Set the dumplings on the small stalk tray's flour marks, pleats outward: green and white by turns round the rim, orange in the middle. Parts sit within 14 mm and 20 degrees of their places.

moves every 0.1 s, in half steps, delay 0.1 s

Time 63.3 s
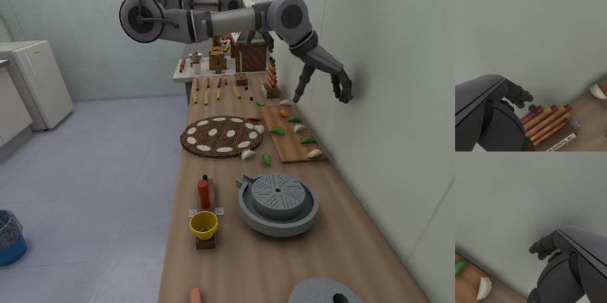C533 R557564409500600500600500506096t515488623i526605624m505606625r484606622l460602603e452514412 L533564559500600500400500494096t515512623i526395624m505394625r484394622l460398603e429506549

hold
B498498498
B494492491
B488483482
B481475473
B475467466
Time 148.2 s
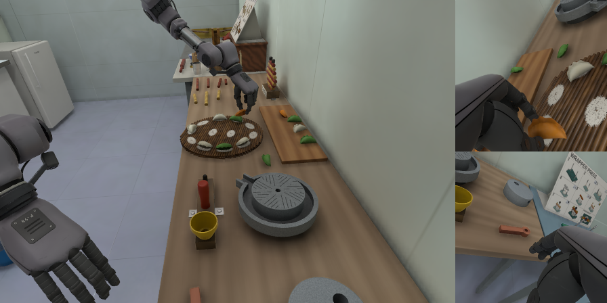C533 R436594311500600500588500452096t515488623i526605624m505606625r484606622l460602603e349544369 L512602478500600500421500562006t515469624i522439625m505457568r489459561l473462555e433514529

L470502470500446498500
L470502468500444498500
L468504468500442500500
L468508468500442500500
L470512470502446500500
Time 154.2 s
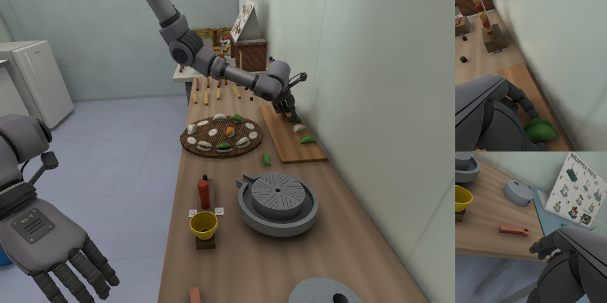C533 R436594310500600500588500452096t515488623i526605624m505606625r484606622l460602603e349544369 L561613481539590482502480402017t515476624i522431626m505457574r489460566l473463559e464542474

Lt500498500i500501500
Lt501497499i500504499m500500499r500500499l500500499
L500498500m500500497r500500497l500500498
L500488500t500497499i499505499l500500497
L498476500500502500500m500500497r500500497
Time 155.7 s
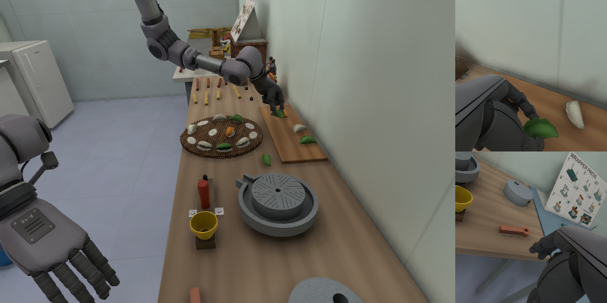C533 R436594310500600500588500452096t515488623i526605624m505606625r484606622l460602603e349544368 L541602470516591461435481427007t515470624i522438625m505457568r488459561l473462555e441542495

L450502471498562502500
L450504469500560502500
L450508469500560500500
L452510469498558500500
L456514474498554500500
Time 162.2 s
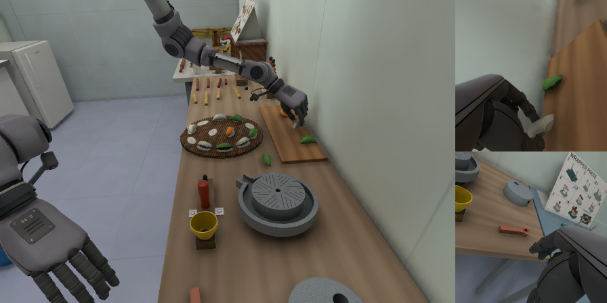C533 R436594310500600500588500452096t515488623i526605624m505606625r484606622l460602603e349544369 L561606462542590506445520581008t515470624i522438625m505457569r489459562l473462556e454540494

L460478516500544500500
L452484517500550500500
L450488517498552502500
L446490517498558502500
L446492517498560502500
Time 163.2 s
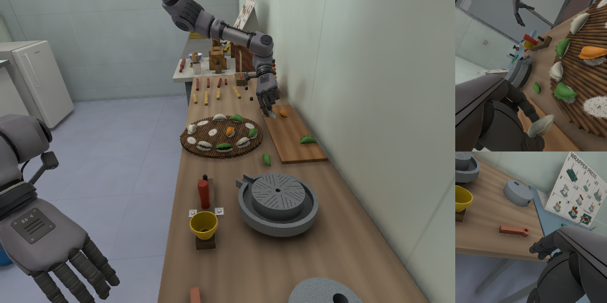C533 R436594311500600500588500452096t515488623i526605624m505606625r484606622l460602603e349544369 L533601470529590468536520591007t515470624i522438625m505457568r489459561l473461555e462521516

L444510517500564502500
L448514517500558502500
L452516515500552502500
L464520510500540502500
L476520506500526500500
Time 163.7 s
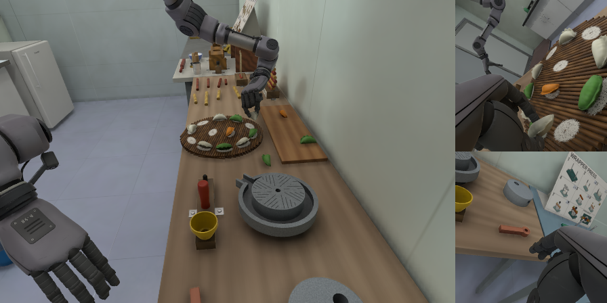C533 R436594311500600500588500452096t515488623i526605624m505606625r484606622l460602603e349544369 L519604474509590458576520561007t515469624i522438625m505457568r488459561l473461555e466525510

L488514502500514500500
hold
hold
hold
L500512502502506500500
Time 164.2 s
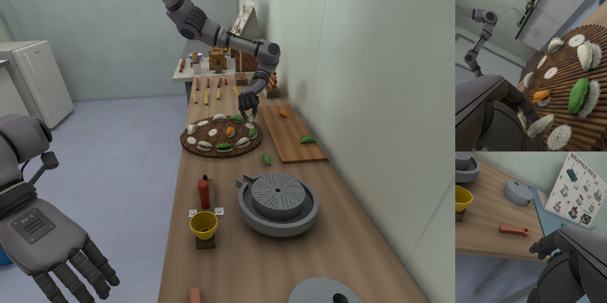C533 R436594310500600500588500452096t515488623i526605624m505606625r484606622l460602603e349544369 L517606474506590457581520554007t515469624i522438625m505457568r488459561l473461555e467527506

L498522500502512500500
L500526496500512500500
L500522498t500498500i500502500
L500516500500504500500t500499500i500501500
L498508502t500501500i500500499
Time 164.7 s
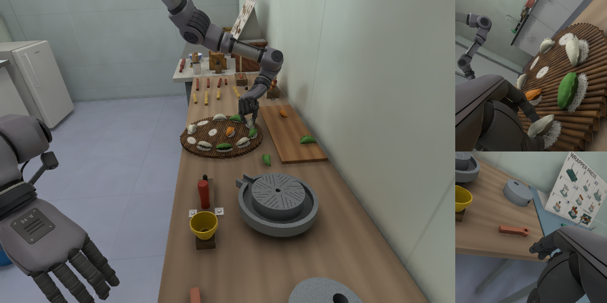C533 R436594310500600500588500452096t515488623i526605624m505606625r484606622l460602603e349544369 L517611474503590457585520549007t515470624i522438626m505457568r489459561l473461555e470530499

L500504500i500499500
Lt500501500i500499500
Lt500501500i500498500
L502500500t500503500i500497500
Lt500507500i500493500m500500502r500500502l500500501
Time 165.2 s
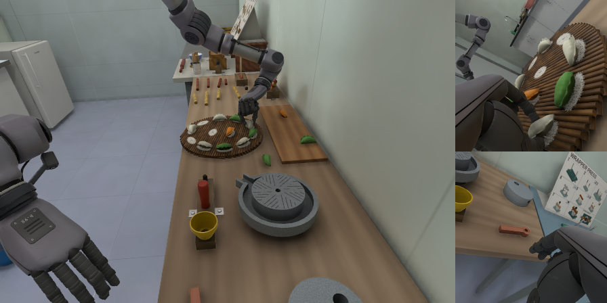C533 R436594310500600500588500452096t515488623i526605624m505606625r484606622l460602603e349544369 L517612474503590457585520548010t515471624i522436625m505457568r488459561l473461555e471530498

Lt500509500i501491500m500500504r500501503l500501503
Lt500508500m500500504r500501504
Lm500500503l500501503
L500498500m500500502r500500502
L500490502
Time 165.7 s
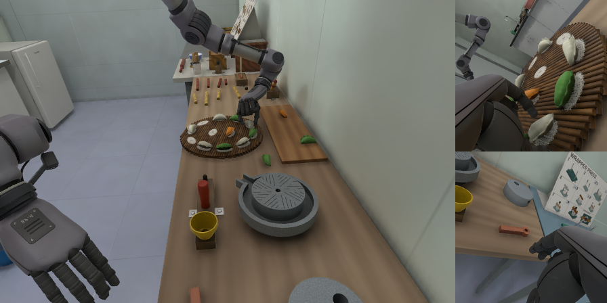C533 R436594310500600500588500452096t515488623i526605624m505606625r484606622l460602603e349544369 L517612474503590457585520548025t515481624i523426625m505457573r489460565l473462559e471530498

L500480500i500499500
L502468496504498498500
L502460490508498494500t500501500i500499500
L500464474516498484500
L500476454524498474500
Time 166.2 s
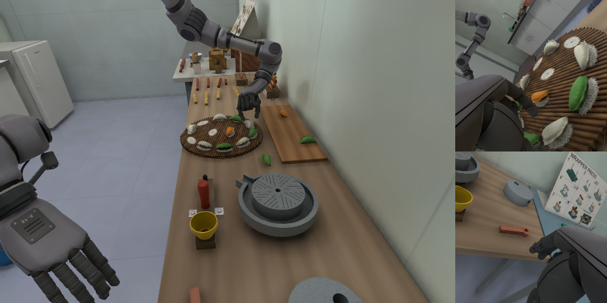C533 R436594311500600500588500452096t515488623i526605624m505606625r484606622l460602603e349544368 L517605473506592462586515549026t515482624i523425625m505457574r489460566l473462559e467528504

L501484436530500466500
L503488428530502464500
L507492422528504466500
L509496420528508470500
L511500416526512474500
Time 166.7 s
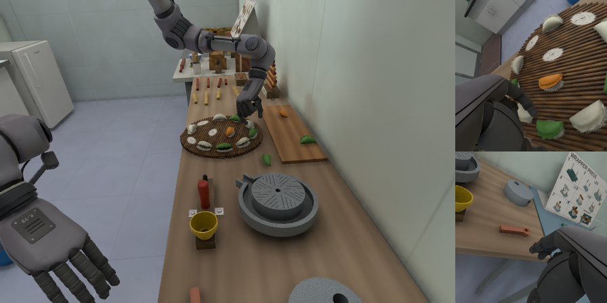C533 R436594311500600500588500452096t515488623i526605624m505606625r484606622l460602603e349544369 L519602457533593486585477547026t515482624i523425625m505457574r489460566l473462559e454534504

L513502412524516482500
L515504404522522492500
L519508396520528504500
L519512398516530518500
L519514406512528528500
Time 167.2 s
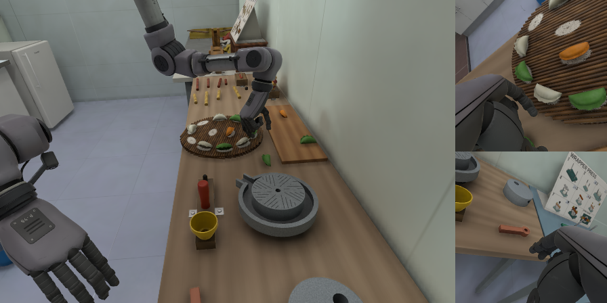C533 R436594310500600500588500452096t515488623i526605624m505606625r484606622l460602603e349544369 L523603433539592496590463525026t515482624i523425625m505457574r489460566l473462559e451547466

L517516424510522532500
L515516442508518530500
L508518464504512522500
L504516480502506514500
L500512494
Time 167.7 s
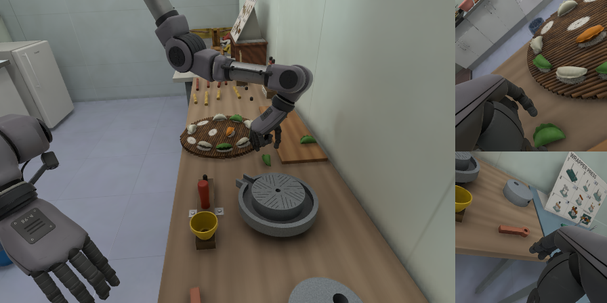C533 R436594310500600500588500452096t515488623i526605624m505606625r484606622l460602603e349544369 L526607417515599498599485507026t515482624i523425625m505457574r489460566l473462559e469539441

hold
L498502500500500500500
L500500500
hold
hold
hold
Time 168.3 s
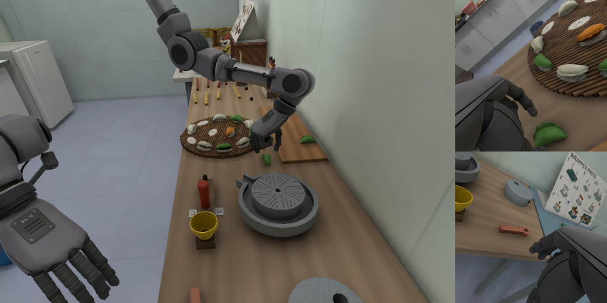C533 R436594310500600500588500452096t515488623i526605624m505606625r484606622l460602603e349544369 L526608417514599498599486507026t515482624i523425625m505457574r489460566l473462559e471538439

L498512500
L500524500
L500530500
L502528500t500499500i500501500
L500522500t500495500i499504500
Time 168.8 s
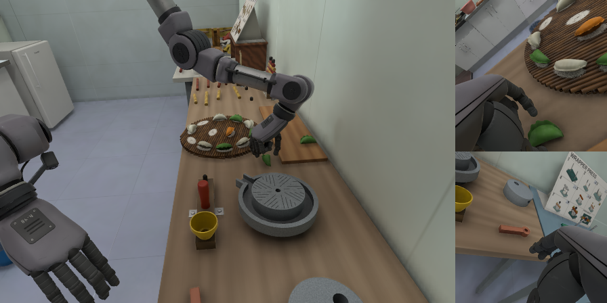C533 R436594310500600500588500452096t515488623i526605624m505606625r484606622l460602603e349544369 L525613417514599498599487507026t515482624i523425625m505457574r489460566l473462559e472537438

L500514500t500492500i499508500
Lt500489500i499510500
L500502500t500490500i499511500
Li499507500
Lt501498499i500503499m500500499r500500499l500500499
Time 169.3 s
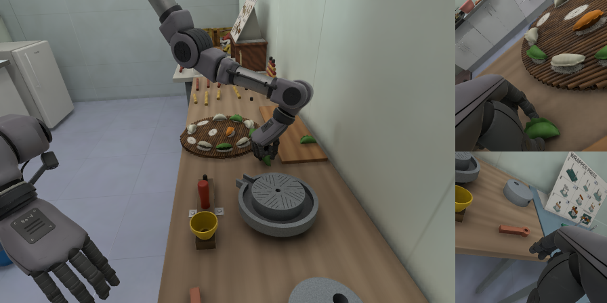C533 R436594310500600500588500452096t515488623i526605624m505606625r484606622l460602603e349544369 L526616417514599498599486507009t515471624i522437626m505457574r489460566l473462559e474536437

L500498500m500500497r500500497l500500498
L500490500t501496499i500504499l500500497
L500478500m500500497r500500497
L498464506500496496500m500500497r500499498l500499498
L492454514500490492500r500499498
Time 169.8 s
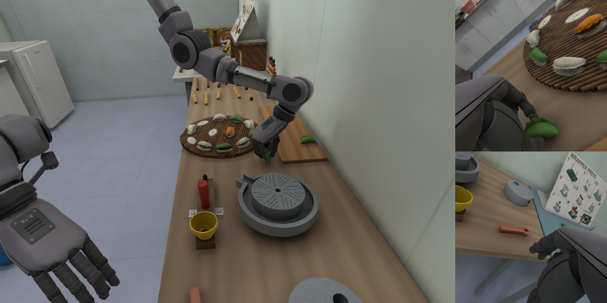C533 R436594310500600500588500452096t515488623i526605624m505606625r484606622l460602603e349544369 L526613417514599498599486507008t515470624i522438625m505457570r489460562l473462556e473536438

L478456532502476486500l500499499
L463462548504466480500
L441472561506458478500
L425482565506456482500
L407488565506458488500
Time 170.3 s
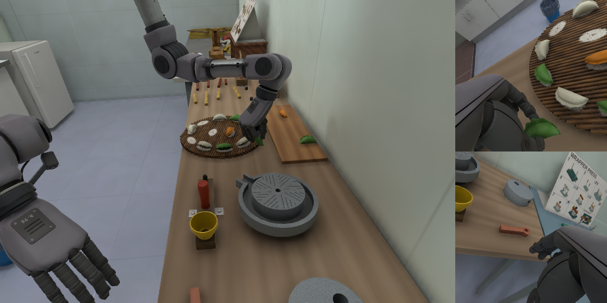C533 R436594310500600500588500452096t515488623i526605624m505606625r484606622l460602603e349544368 L517603428529596507590471532007t515470624i522439625m505457569r488459561l473461555e455546451

L397494559502466496500
L387500553498472502500
L383504549496478508500
L382506545492482512500
L384508539490488516500
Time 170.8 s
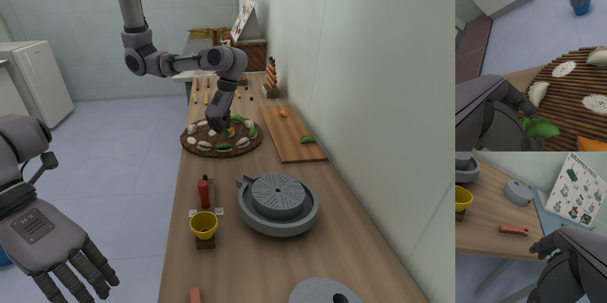C533 R436594310500600500588500452096t515488623i526605624m505606625r484606622l460602603e349544368 L489602443526595515579470554007t515470624i522439625m505457569r488459561l473461555e426549472

L392512533490492516500
L406514525490496516500
L432516517490498512500
L454518514492498508500
L478512506t499496499
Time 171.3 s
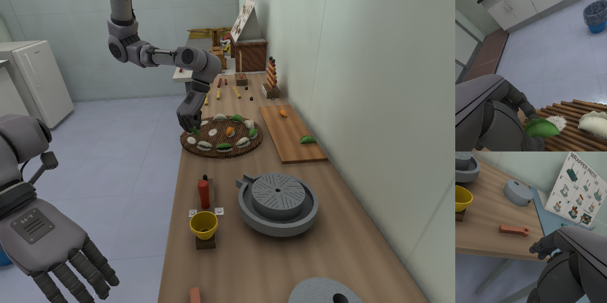C533 R436594311500600500588500452096t515488623i526605624m505606625r484606622l460602603e349544368 L464605450514599507578485561007t515470624i522439625m505457569r488459561l473461555e408541490

L492506502
hold
hold
L502510500500498502500
L502520500500494502500
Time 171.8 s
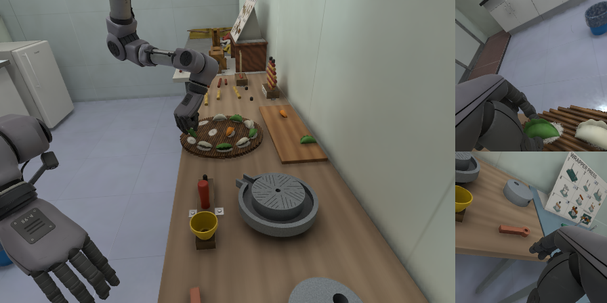C533 R436594311500600500588500452096t515488623i526605624m505606625r484606622l460602603e349544369 L462607450513599506578486561007t513470624i522439625m505457569r488459561l473461555e407540491

L502524500500494500500
L500522502t501497500
L500516500500498500500t500499500i500501500
L500508500t500501500i500499500
hold
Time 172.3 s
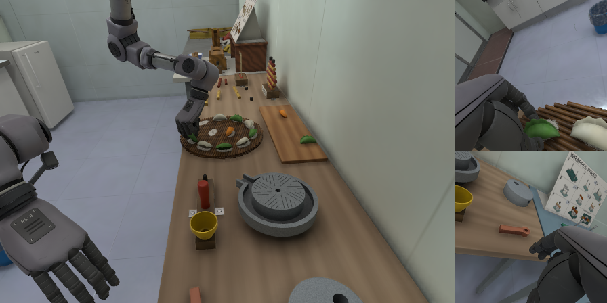C533 R436594310500600500588500452096t515488623i526605624m505606625r484606622l460602603e349544369 L463612450512599507576487564007t513470624i522438625m505457569r488459561l473461555e408540491

Lt500501500i500499500
L498500500t500501500i500499500
Lt500503500i500497500
L498500500t501507500i501493500m500500502r500500502l500500501
Lt501510500i501490500m500500504r500501503l500501503
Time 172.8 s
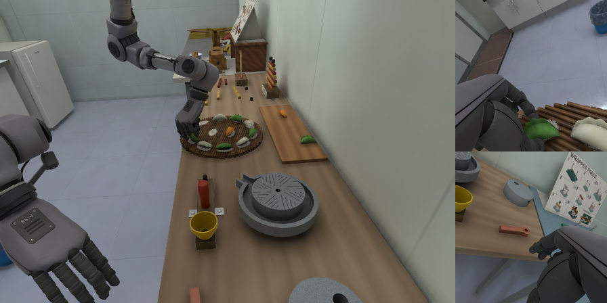C533 R436594310500600500588500452096t515488623i526605624m505606625r484606622l460602603e349544369 L463612450512599507576487564011t513473624i522435625m505457569r488459561l473461555e407540490

Li501492500m500500504r500501504l500501503
Lt501504500m500500503l500501503
Li500498500r500500502
L500498500m500500501
L500488500
L502474500
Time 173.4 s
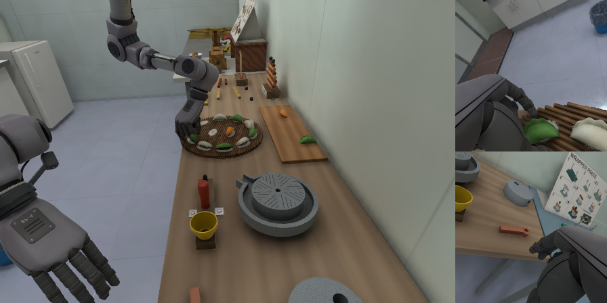C533 R436594310500600500588500452096t515488623i526605624m505606625r484606622l460602603e349544369 L462612450512599507576487564025t515481624i523426625m505457573r489460566l473463559e407540490

L516462498498494500500
L534454496494486498500t500501500i500499500
L566460497488476498500
L592470495482466498500
L608480493480460496500
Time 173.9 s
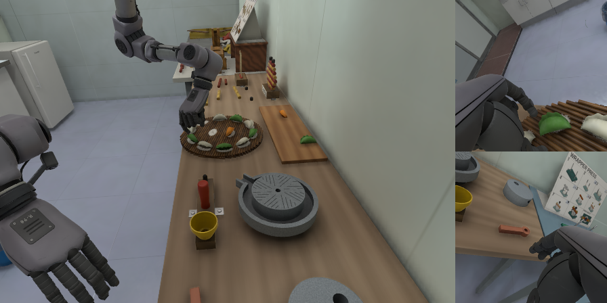C533 R436594310500600500588500452096t515488623i526605624m505606625r484606622l460602603e349544368 L469603450512599504569489572026t515482624i523425625m505457574r489460566l473463559e414538500

L614486491480456494500
L614492489480456492500
L616496489480456488500
L616498489480456486500
L616500491482456486500
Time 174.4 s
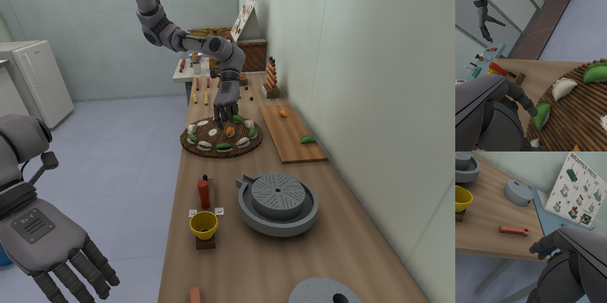C533 R436594311500600500588500452096t515488623i526605624m505606625r484606622l460602603e349544369 L499599447518598493537500593026t515482624i523425625m505457574r489460566l473463559e435532512

L618502489484456484500
L616504489486458482500
L614506487488458480500
L616506487488458480500
L620510485490456478500
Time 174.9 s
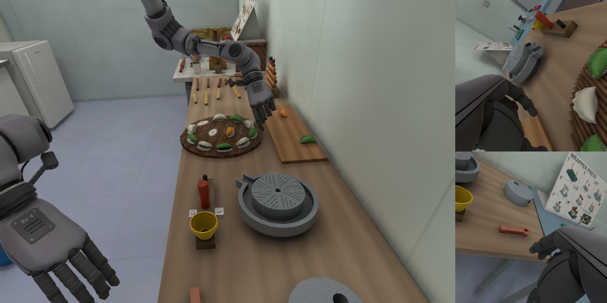C533 R436594311500600500588500452096t515488623i526605624m505606625r484606622l460602603e349544369 L529599443535593489501511599026t515482624i523425625m505457574r489460566l473463559e444536505

L618512487492458478500
L606516487496462480500
L592518487498466482500
L568520489498474486500
L544520492500484490500
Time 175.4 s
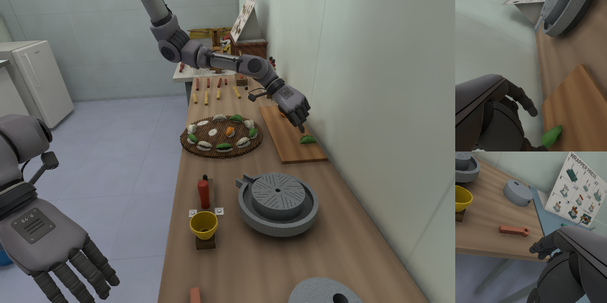C533 R436594311500600500588500452096t515488623i526605624m505606625r484606622l460602603e349544369 L558602440552586498470520593026t515482624i523425625m505457574r489460566l473463559e453543486

L522514498502492494500
hold
hold
hold
hold
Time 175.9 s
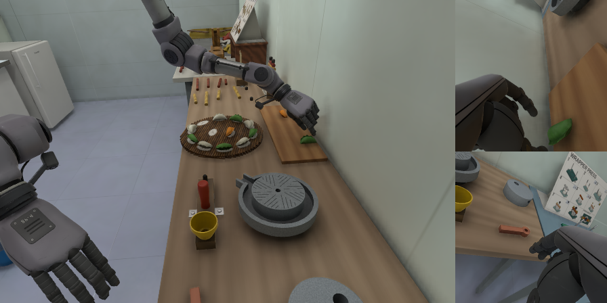C533 R436594311500600500588500452096t515488623i526605624m505606625r484606622l460602603e349544369 L564604440555583502464521591026t515482624i523425625m505457574r489460566l473463559e456544480

L500514500
L500526500
L500530500
L500528498t500499500i500501500
L500522500t500495500i499505500
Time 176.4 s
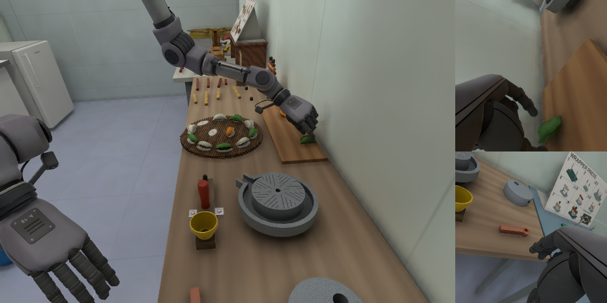C533 R436594310500600500588500452096t515488623i526605624m505606625r484606622l460602603e349544369 L564609440556583502464522591026t515482624i523425625m505457574r489460566l473463559e457544479

L500516500t500492500i499508500
Lt500489500i499510500
Lt500490500i499511500
Lt500491500i499505500
Lt500497500i499505500
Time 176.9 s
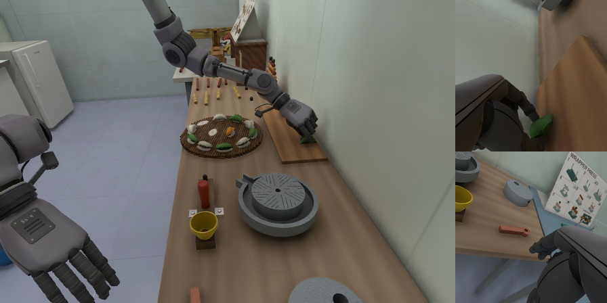C533 R436594310500600500588500452096t515488623i526605624m505606625r484606622l460602603e349544369 L564612439556583502464521591009t515471624i522437626m505457574r489460566l473463559e458544477

L500498500t501499499i500505498
L500488500m500500498r500500498l500500498
L498476502500498500500t501495499i499507498m500500497r500500497
L486468508500494500500i500505499m500500497l500500497
L470466514500490500500m500500497r500500497
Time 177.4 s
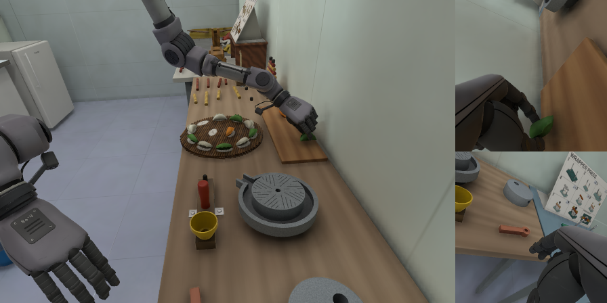C533 R436594310500600500588500452096t515488623i526605624m505606625r484606622l460602603e349544369 L564609440556583503463521590008t515471624i522439625m505457571r489460563l473462558e457544478

L446472523500482500500r500499498l500499498
L426478533500476500500
L414484537500474498500
L410488539500472498500
L408492541500472500500
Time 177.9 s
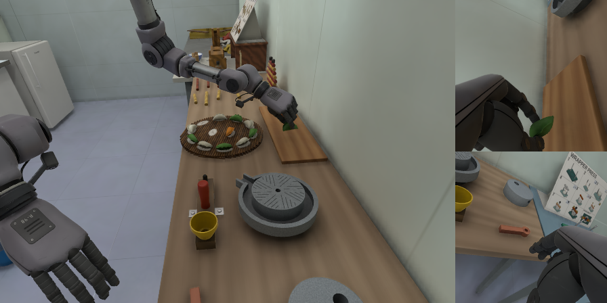C533 R436594311500600500588500452096t515488623i526605624m505606625r484606622l460602603e349544368 L547602448554583513447521582007t515469624i522439626m505457569r488459561l473462555e438546486

L410494539500476500500
L414496539500478498500
L418498537500480498500
L416502539500480500500
L420502537500482500500
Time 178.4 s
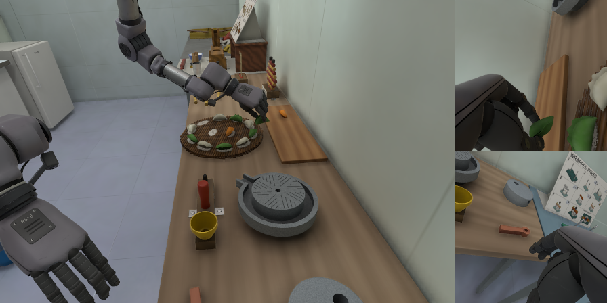C533 R436594310500600500588500452096t515488623i526605624m505606625r484606622l460602603e349544368 L524601459550583524431522569006t515469624i522439626m505457569r488459561l473462555e415541494

L414502541500482500500
L408502543498484500500
L397504547498484500500
L395506549500486500500
L391508551500486500500
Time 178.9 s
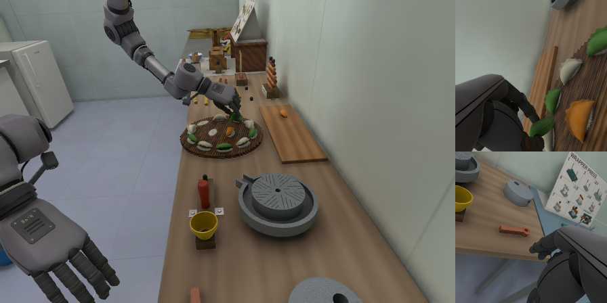C533 R436594311500600500588500452096t515488623i526605624m505606625r484606622l460602603e349544368 L500601470546583531422522558006t515469624i522439626m505457569r488459561l473462555e401529507

L391510553500488500500
L399512549500492500500
L412514541498496500500
L436518529498498500500
L456520522
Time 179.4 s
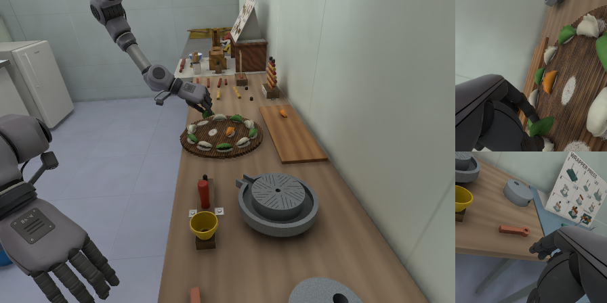C533 R436594310500600500588500452096t515488623i526605624m505606625r484606622l460602603e349544368 L474604483544583535417522552006t515469624i522439626m505457569r488459561l473462555e390513516

L480514510
hold
L500500500
hold
L500502500500498502500
L502510500502496502500
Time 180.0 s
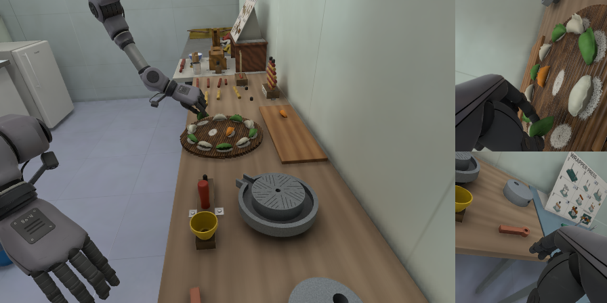C533 R436594310500600500588500452096t515488623i526605624m505606625r484606622l460602603e349544369 L470606485544583535417522552006t515469624i522439626m505457569r488459561l473462555e389511517

L502520498502494502500
L500522498
L500520500t501497499i500504499m500500499
L500514500t500499500i500501500m500500499
L500510500t500501500i500499500m500500501
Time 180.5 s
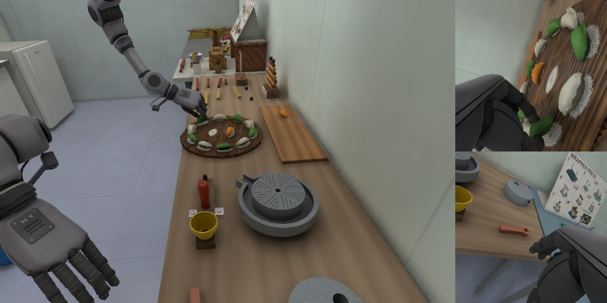C533 R436594310500600500588500452096t515488623i526605624m505606625r484606622l460602603e349544369 L470611485542583537416521549006t515469624i522439626m505457569r488459561l473462555e388515514

Lm500500501
Lt500501500i500499500
L500500502t500501500i500499500
L498500502t500503500i500497500
Lt500507500i500493500m500500501r500500501l500500501
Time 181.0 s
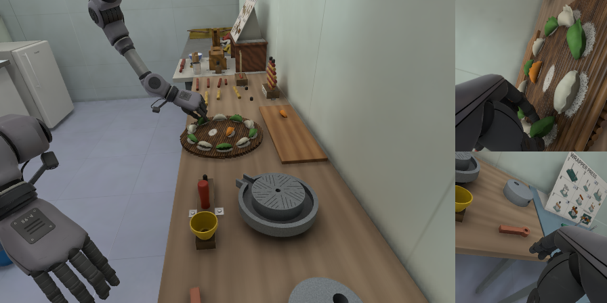C533 R436594310500600500588500452096t515488623i526605624m505606625r484606622l460602603e349544369 L470612485542583537415521549009t514471624i522437626m505457569r488459561l473462555e389515513

Lt501509500i501491500m500500503r500501503l500501503
Lt501508500i501491500m500500504r500501504l500501503
Ll500500503
Li500498500r500500502
L500498500m500500501l500500501
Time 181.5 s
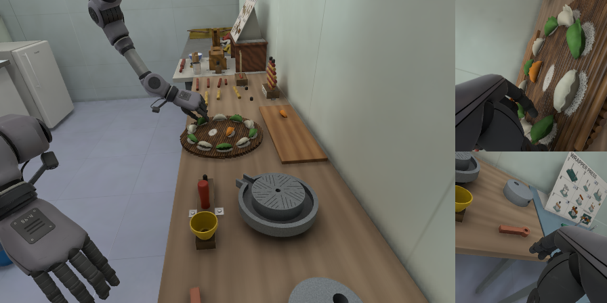C533 R436594310500600500588500452096t515488623i526605624m505606625r484606622l460602603e349544369 L470612485542583537415521549025t515481624i523425626m505457573r489460565l473462559e389515514

L500488500
L502476500500498500500
L510462502500496500500
L524456502498494502500t500501500i500499500
L554460507494488504500
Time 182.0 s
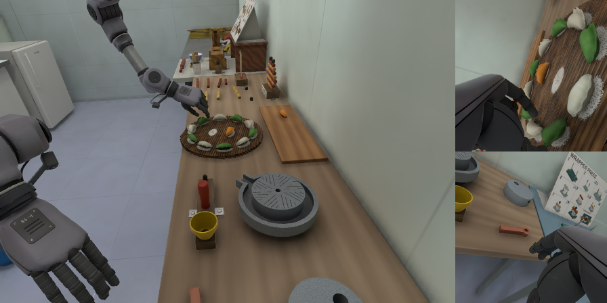C533 R436594310500600500588500452096t515488623i526605624m505606625r484606622l460602603e349544369 L471606485541584537414520548025t515482624i523426626m505457574r489460566l473462559e388513515

L580470509492482504500
L598480511490478504500
L602486511490476504500
L608490513490474504500
L612492511488474504500
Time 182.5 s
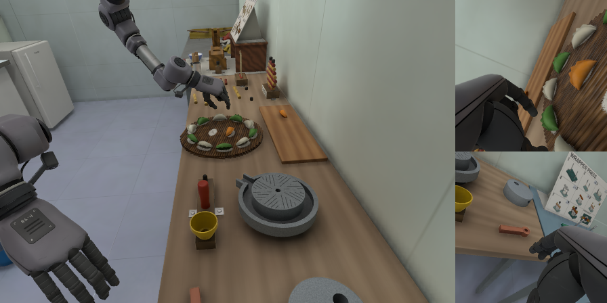C533 R436594311500600500588500452096t515488623i526605624m505606625r484606622l460602603e349544369 L493600488530588535407520530026t515482624i523425626m505457574r489460566l473462559e396518516

L614494513488474504500
L616496515488472502500
L618500515488472502500
L620502515486472502500
L620504515486472500500
